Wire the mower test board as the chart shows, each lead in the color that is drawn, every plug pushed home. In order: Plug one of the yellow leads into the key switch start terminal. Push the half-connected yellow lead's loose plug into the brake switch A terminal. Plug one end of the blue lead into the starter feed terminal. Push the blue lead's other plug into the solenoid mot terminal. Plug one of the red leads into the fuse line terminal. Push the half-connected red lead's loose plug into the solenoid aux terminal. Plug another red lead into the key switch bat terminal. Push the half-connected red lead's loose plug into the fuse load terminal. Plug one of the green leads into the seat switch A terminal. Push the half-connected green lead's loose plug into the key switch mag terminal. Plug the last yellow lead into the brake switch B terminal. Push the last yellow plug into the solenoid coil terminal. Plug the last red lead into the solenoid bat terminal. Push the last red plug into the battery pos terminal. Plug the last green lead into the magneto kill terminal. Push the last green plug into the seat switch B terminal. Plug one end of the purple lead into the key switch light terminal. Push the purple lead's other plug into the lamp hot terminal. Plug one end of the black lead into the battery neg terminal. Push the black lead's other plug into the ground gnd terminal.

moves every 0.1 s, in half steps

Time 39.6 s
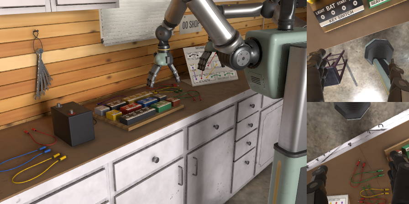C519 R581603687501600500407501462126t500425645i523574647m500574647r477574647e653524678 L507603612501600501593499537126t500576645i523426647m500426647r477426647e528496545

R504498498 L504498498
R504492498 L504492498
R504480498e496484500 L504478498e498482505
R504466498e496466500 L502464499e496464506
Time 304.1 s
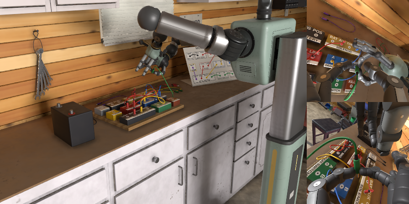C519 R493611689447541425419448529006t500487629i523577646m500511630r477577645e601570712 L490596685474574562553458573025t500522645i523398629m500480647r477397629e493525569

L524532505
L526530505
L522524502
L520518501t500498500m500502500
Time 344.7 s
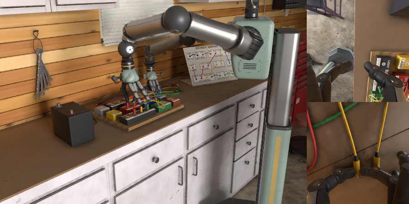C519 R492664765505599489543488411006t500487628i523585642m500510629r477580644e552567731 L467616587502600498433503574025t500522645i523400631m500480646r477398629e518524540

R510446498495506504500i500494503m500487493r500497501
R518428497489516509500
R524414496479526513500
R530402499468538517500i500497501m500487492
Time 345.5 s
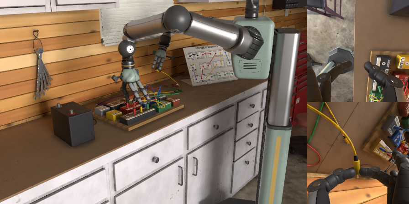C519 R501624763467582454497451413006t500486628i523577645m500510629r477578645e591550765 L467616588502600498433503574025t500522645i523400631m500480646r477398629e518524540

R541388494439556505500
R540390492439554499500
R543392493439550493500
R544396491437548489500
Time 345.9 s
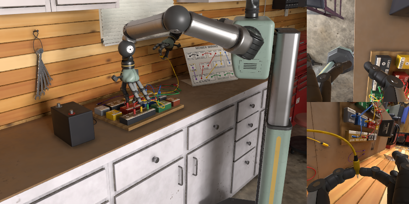C519 R509599762447560440467420450006t500486628i523577645m500510629r477578645e616553772 L467616588502600498433503574025t500522645i523400631m500480646r477398629e518524540

R542400492438544486500
R539408490439540484500
R537416491441536483500
R537426491441532483500
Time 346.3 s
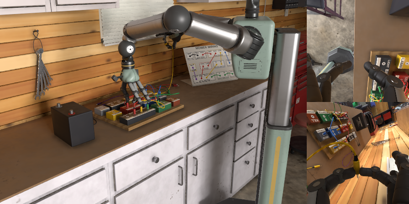C519 R516582761435542436450414495006t500486628i523577645m500510629r477578645e636553771 L467616588502600498433503574025t500522645i523400631m500480646r477398629e518524540

R537432489442530485500
R537438489442528485500e573492483
R539444490441528487500e574500481
R548452491447524491500
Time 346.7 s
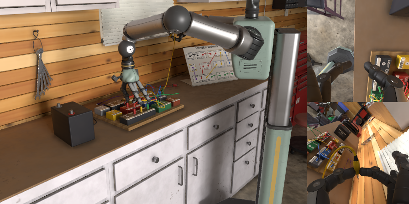C519 R525567760424520439445431546006t500486628i523577645m500510629r477578645e653551767 L467616588502600498433503574025t500522645i523400631m500480646r477398629e518524540

R561464490457522494500
R576478486471520497500
R589486485483516500500t500508496m500487491
R587494486492514501500
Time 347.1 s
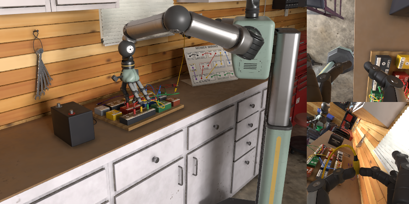C519 R542562758416511447452443566006t500486628i523577645m500510629r477578645e674551757 L467616588502600498433503574025t500522645i523400631m500480646r477398629e518524540

R579498487497510499500
R556498490500506500500
R536500494500504500500
R518500497
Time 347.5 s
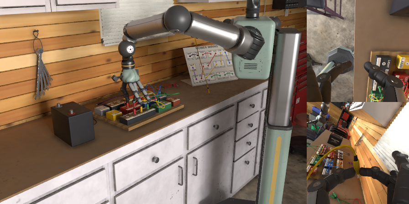C519 R553562756413510452455443569006t500487629i523577645m500510629r477578645e686551747 L467616587502600498433503574025t500522645i523400631m500480646r477398629e518524540

hold
hold
hold
hold
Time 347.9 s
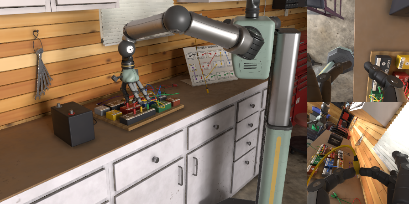C519 R553562757413511452455443569006t500487629i523577645m500510629r477578645e686551747 L467616588502600497433503574025t500522645i523400631m500480646r477398629e518524540

hold
R501498497
R498498496
hold
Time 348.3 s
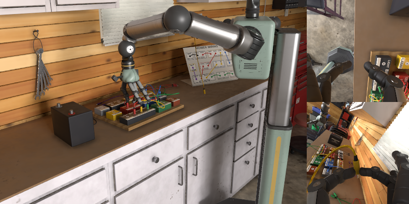C519 R553562756413511452455443569006t500487629i523577645m500510629r477578645e686551747 L467616588502600498433503574025t500522645i523400631m500480646r477398629e518524540

hold
hold
Rm500486490
hold
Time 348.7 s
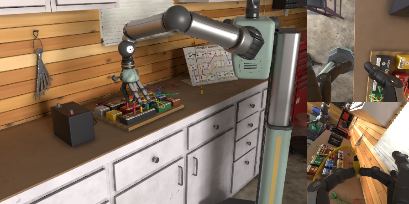C519 R553562756413511452455443569006t500486629i523577645m500510629r477578645e686551747 L467616588502600498433503574025t500522645i523400631m500480646r477398629e518524540

R501502497
R501510497
R501520493502498499500
R502530488503494497500
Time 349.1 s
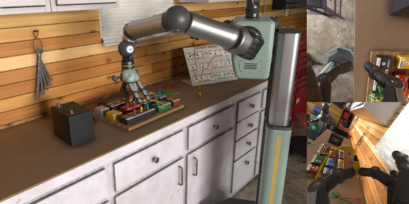C519 R553566756414511451454443568005t500486629i523577645m500510629r477578645e686551747 L467616588502600498433503574025t500522645i523400631m500480646r477398629e518524540

R500538483503490497500
R499544477505488496500
R498546475507488495500
R499546472508486493500e482496518
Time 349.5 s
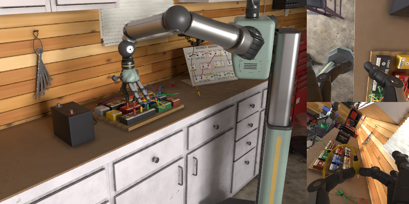C519 R552574752418515445447442562005t500486629i523577645m500510629r477578645e683549750 L467616588502600497433503574025t500522645i523400631m500480646r477398629e518524540

R499544472508486493500e475496519
R498542473506486493500
R497544471506486493500
R499544470509484494500
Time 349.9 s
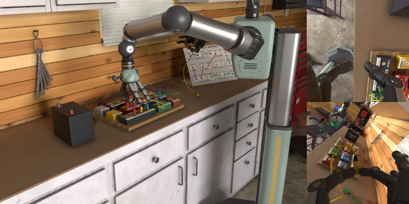C519 R551586745427523436437442552005t500486629i523577645m500510629r477578645e678548754 L467616588502600497433503574025t500522645i523400631m500480646r477398629e518524540

R499542472509484494500
R498542473506486493500
R498544473506486493500 L506496504503502501500
R499544470508486493500 L511492517503506503500
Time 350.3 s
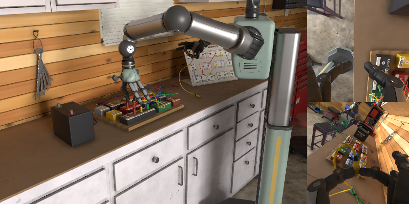C519 R551596739435530430429443541005t500486629i523577645m500510629r477578645e671546759 L468616589502600498433502575025t500522645i523400631m500480646r477398629e518524540

R498542468508486493500 L519486536507512506500
R497542467509486494500 L530478557512518508500
R493540462507486495500 L542472576515524511500
R489534451506486493500 L550470592517530515500
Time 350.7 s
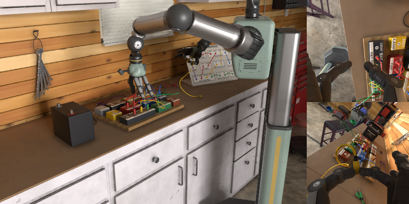C519 R550606732445536425423445531005t500486629i523577645m500510629r477578645e664547763 L474611603495600507446491584025t500522645i523400631m500480646r477398629e519523538

R484530435504488494500 L558468600518532517500
R479526422505490496500 L560470601518532517500e502484510
R474522416505492496500 L562472600516532519500
R473518412505492496500 L564472599516532519500
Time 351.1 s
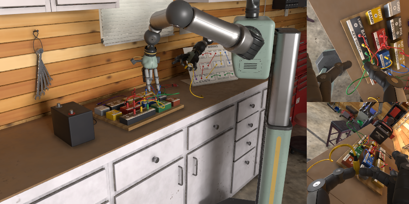C519 R545612715452540422419447523005t500486629i523577645m500510629r477578645e655550767 L487605626485596522470474592025t500522645i523400631m500480646r477398629e520519540

R474520411504492498500 L567476596515530520500
R474520409504492498500 L570478597515530522500e492486540
R474518416503492497500 L572478596514530523500e493482551
R478514425503492497500 L573480595514530524500e493482561
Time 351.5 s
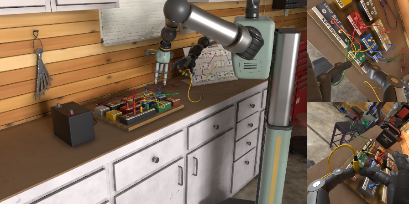C519 R539616696458543420416448516005t500486629i523577645m500510629r477578645e643555770 L502600648475590536497463593025t500522645i523400631m500480646r477398629e518516549

R483510442504494498500 L575482595512528525500e492480570
R490506459 L577484594511526526500e494480585
R496504476 L581486592511526526500e500480595
R501500491500500500500 L581492588511524526500e507480601
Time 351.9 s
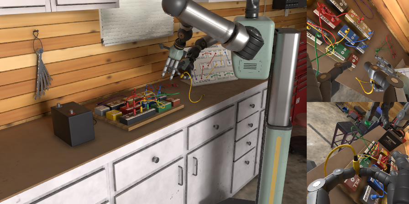C519 R536618689460544420416448514005t500486629i523577645m500510629r477578645e635559771 L519597669467581548523457587025t500522645i523400631m500480646r477398629e518511568

L574500576509522522500e513486601
R501498497 L566508562508516519500e514494593
L550512542505510513500
L531516524503506507500
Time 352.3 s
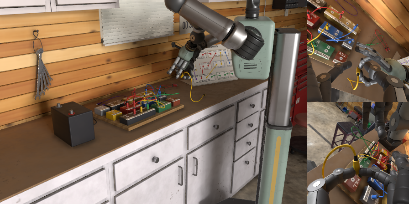C519 R537618689460544419416448514005t500486629i523577645m500510629r477578645e635559771 L531599682463575555537458583025t500522645i523400631m500480646r477398629e521508588

L516512508
L506504500
L503500497
hold
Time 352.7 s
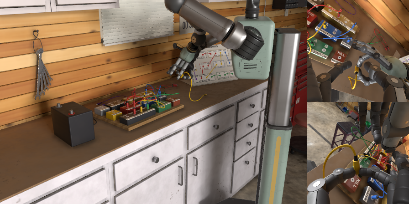C519 R536618689460544419416448514005t500486629i523577645m500510629r477578645e635559771 L533601683463574556538457582025t500522645i523400631m500480646r477398629e521509591

hold
hold
hold
L502498495
